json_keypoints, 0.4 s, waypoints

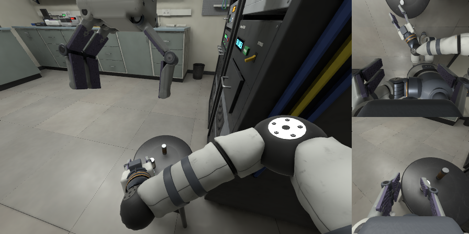R 391 209 545, 62 47 -63, 60 -80 1, 50. L 341 137 875, -40 -1 -92, 0 -100 0, 120. Camera 202 20 962, 75 18 -64, 24 -97 0
{"right": {"points": [316.6, 152.9, 620.5, 370.2, 236.7, 544.8, 412.2, 181.2, 545.2]}, "left": {"points": [388.7, 137.9, 985.0, 341.2, 67.2, 875.2, 340.8, 207.2, 874.6]}}

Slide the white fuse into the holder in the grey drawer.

{"right": {"points": [311.7, 125.6, 623.4, 373.4, 203.8, 548.0, 409.6, 144.3, 548.1]}, "left": {"points": [389.0, 137.9, 984.7, 341.4, 67.3, 874.9, 341.1, 207.3, 874.3]}}
